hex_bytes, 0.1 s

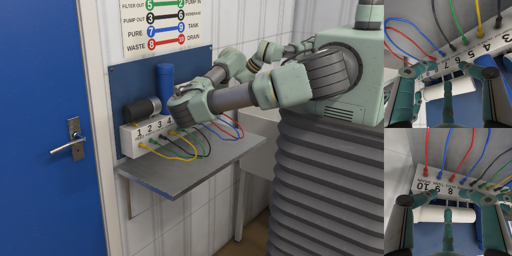R 138 426 1370, -58 77 27, -68 -29 -67, 48, tips 0 -32 147, 28 16 147, -28 16 147. L 48 427 1265, -35 78 52, -74 12 -67, 48, tips 0 32 147, 28 -16 146, -28 -16 146. Base. Camera 628, 0 39 92, 100 1 0

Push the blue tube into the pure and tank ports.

82182F7F384C7EF846A7D80080080080080080080080080080290D7CB7B67F574FA83800800800800800800800800800800800800
